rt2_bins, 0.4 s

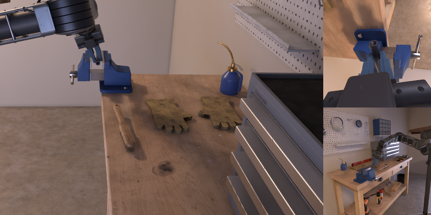R 830 -103 1037, 42 0 -91, -66 68 -31, 14. Camera -250 -1123 1571, 75 50 -44, 58 -81 8

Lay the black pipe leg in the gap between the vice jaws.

0 132 134 88 127 129 130 254
